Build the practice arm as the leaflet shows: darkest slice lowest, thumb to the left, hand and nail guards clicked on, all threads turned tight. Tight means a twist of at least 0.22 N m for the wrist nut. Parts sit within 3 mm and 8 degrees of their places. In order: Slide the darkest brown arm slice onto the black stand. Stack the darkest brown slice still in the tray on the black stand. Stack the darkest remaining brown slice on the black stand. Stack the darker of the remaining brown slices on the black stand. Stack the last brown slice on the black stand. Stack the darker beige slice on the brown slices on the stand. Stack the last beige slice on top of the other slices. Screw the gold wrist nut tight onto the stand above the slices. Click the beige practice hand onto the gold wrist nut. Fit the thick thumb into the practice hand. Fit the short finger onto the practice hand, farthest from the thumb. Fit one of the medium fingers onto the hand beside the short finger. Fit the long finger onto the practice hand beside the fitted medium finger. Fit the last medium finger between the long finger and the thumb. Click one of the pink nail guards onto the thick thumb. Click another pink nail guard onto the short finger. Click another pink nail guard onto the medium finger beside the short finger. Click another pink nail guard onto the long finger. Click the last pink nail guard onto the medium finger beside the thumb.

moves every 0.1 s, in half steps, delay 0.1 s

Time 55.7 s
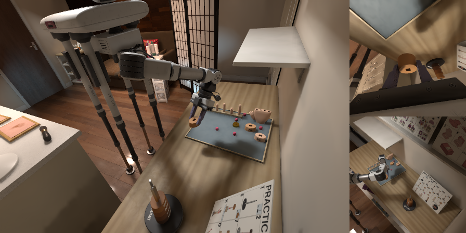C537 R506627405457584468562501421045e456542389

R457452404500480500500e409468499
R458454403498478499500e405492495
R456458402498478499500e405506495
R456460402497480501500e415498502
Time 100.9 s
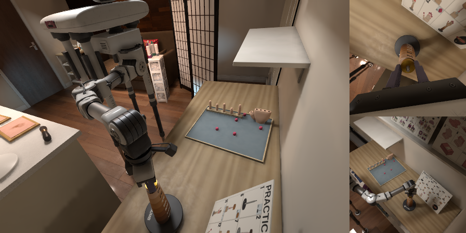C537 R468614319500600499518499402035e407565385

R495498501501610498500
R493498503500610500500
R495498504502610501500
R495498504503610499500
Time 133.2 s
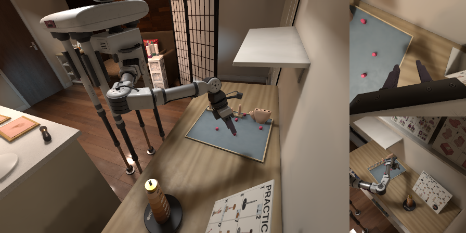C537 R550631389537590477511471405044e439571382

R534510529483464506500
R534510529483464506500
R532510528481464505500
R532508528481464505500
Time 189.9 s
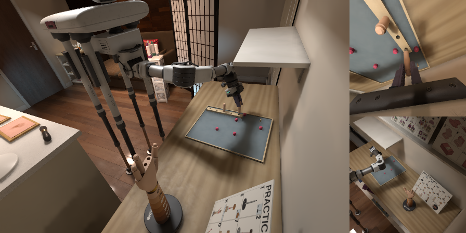C537 R579645456529591469572500569015e501568413

R439432450501506503500
R428438441502512504500
R422442435503518507500
R419446433503520507500
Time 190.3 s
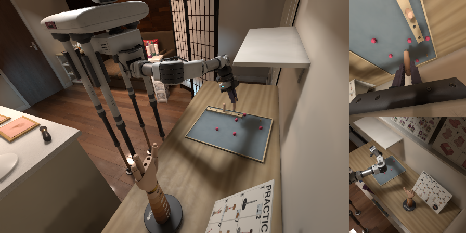C537 R567630446526591469576500565015e490559403

R417448432503520507500
R418450430501520505500e416472457
R418452430501520505500
R418454430501520505500
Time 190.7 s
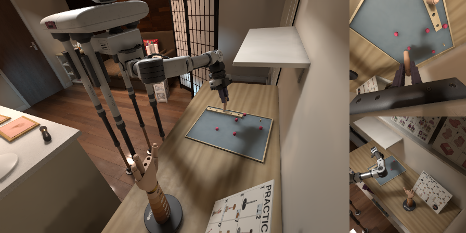C537 R550619432519593468584502554015e473551394

R419456428501520505500
R419454428501520505500
R419454426501520503500
R419456426501520503500
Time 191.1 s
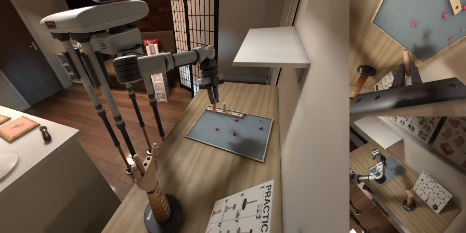C537 R533610417511594467591504542015e453545388

R419456426500520504500
R420458427498520503500e406484502
R421458425499520502500e405490506
R422458423499520502500e408490510
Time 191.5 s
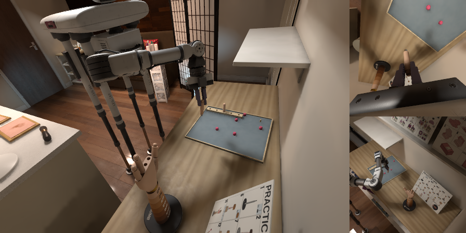C537 R516600401505594465596505528015e432540387

R423458421499520502500
R423458421497520501500
R423460421497518501500
R426460421497518501500
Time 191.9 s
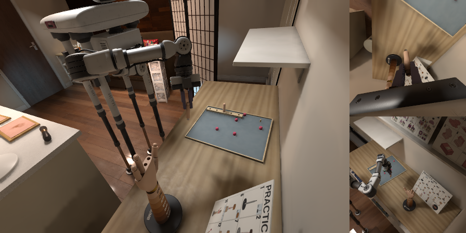C537 R500591385500593464599506514015e413538390

R427460419497520501500
R428462417496520500500
R429462416497518498500
R430462414497518498500
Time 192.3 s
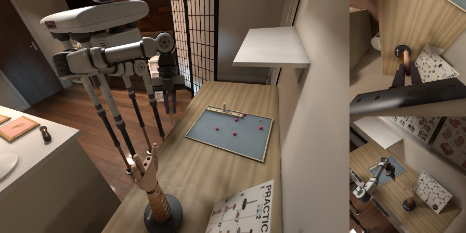C537 R484583368495593463600505501015e399537395

R434464412497518498500
R438466409496518500500
R443468405495518497500
R447470401495518497500
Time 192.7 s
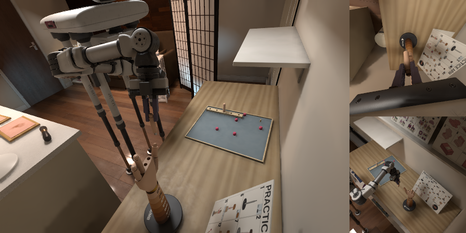C537 R471576349492592462599504488015e391537399

R462476396495518497500
R479482394495518497500
R503494409495516497500
R522502429495512497500
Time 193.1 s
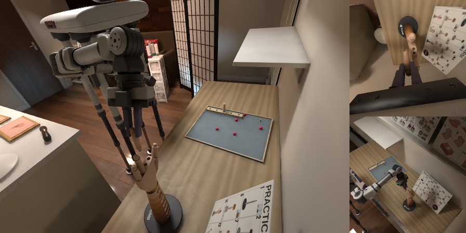C537 R463572327489591461597501475015e394537398

R521504461
hold
hold
hold
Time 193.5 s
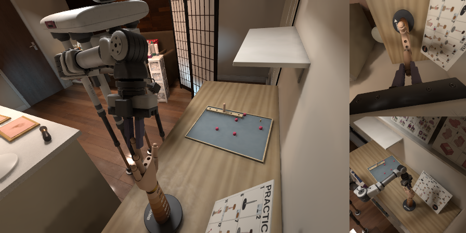C537 R466572320488591460596500471015e400537394

R503500499
hold
R504504500
R510512499e507512492
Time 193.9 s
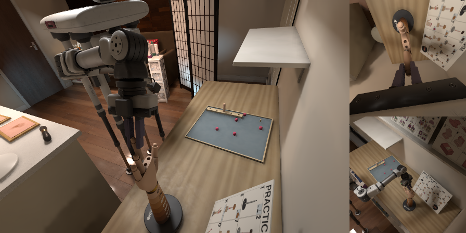C537 R466572320488591460596500471015e400537394

R512518500
R507522500
R502524501
R498526499
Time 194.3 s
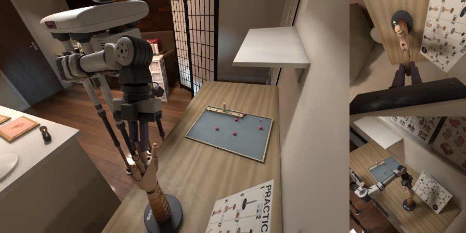C537 R468576320488591460596500471015e401540393

R501526498
hold
hold
R503504499500500500511
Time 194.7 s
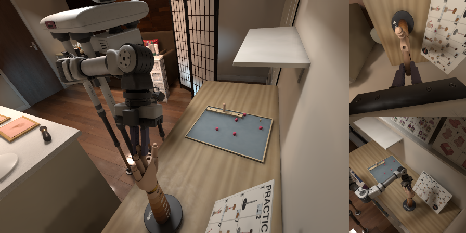C537 R468579320488591460596500471015e400541393

hold
hold
R500502500
hold
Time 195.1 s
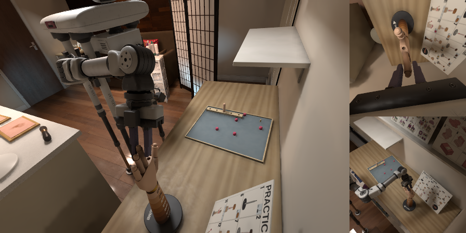C537 R468580320488591460596500471026e401541393

hold
hold
hold
R503470514
R511444532500500500504
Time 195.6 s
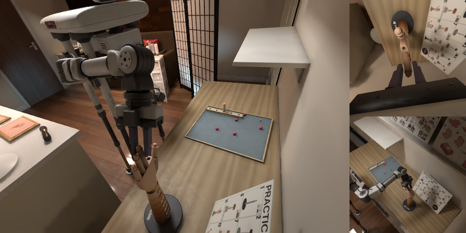C537 R468580320488591460596500471026e400541393

R527444560503498499500
R542466581507496500500
R552496592509496501500
R557518595509496501500
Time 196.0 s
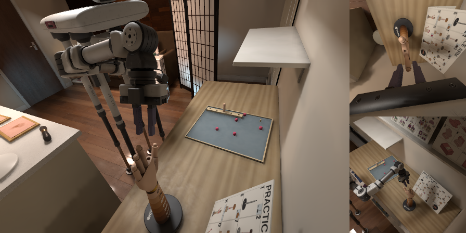C537 R473570331489591461596500472030e401535395

R557534595507496500500
R556540594508496498500
R557546592510496499500
R556548589510496499500e532518482
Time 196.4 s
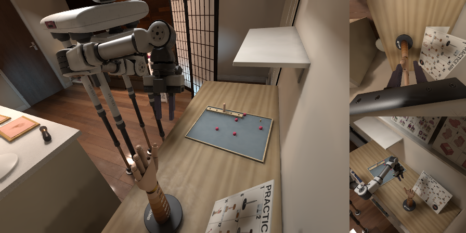C537 R485576351490593466597501475030e404535394

R557550588510496499500e537520480
R557550588508496498500e544518482
R557552588507494500500
R554554588510494499500
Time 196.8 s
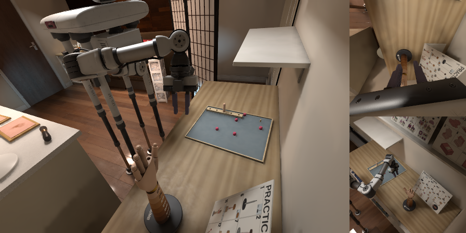C537 R497586370491595471598502478030e412538390

R555554587510496499500
R554554586508496498500
R555554587508494498500
R555554587508494498500
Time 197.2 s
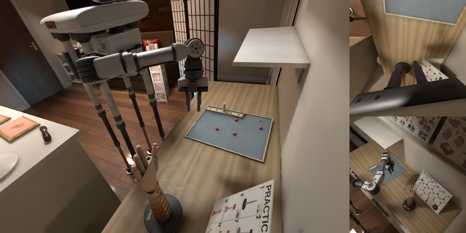C537 R509597388493597476598503482030e424542387

R556554585508496498500
R555556584508496498500
R555556584508496498500
R556554585508494498500
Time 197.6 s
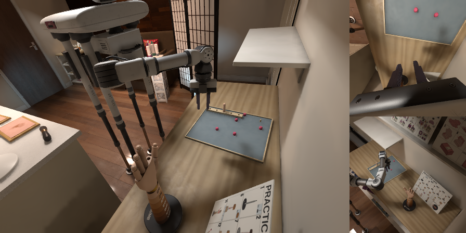C537 R520609406494598482599503485030e439547385

R556554585508494498500
R555554587508496498500e586542512
R555554587508496498500
R556554585508494498500
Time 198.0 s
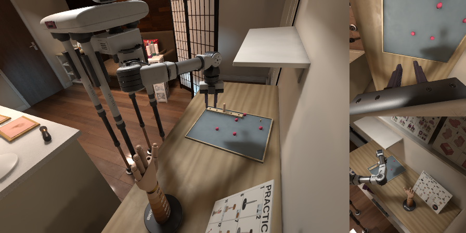C537 R532620424496599487599503489030e457554387

R555552584508494498500
R555550587507496497500
R556550589507496497500
R557548588509494496500
